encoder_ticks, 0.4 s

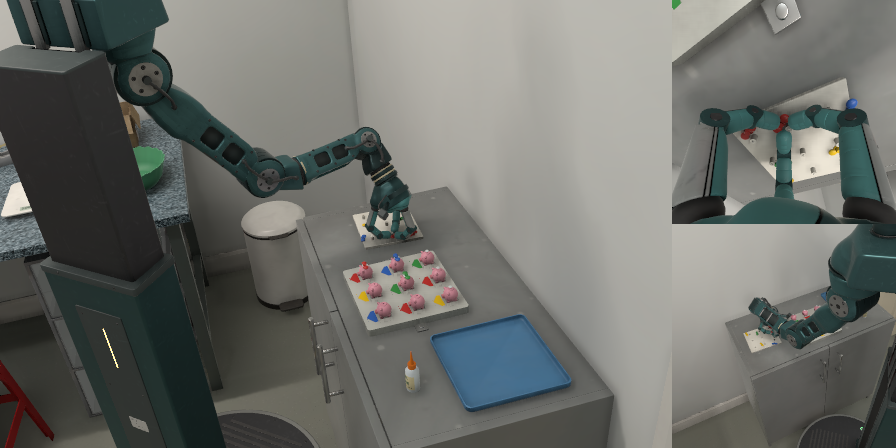R joints 33 29 64 -39 -82 -104, 448 -316 9, 0 0 -100, 29 96 0, 12, tips 0 -14 136, 12 7 136, -13 7 136. Torso joints 706. Base. Camera -816 -923 943, 72 44 -53, 46 -88 -11
2419,2380,2778,1608,1109,863,12,0,-14,136,12,7,136,-13,7,136,706,0,0,2048

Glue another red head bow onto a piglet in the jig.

2448,2240,3034,1653,1107,1059,0,0,-12,135,10,5,135,-11,5,135,706,0,0,2048
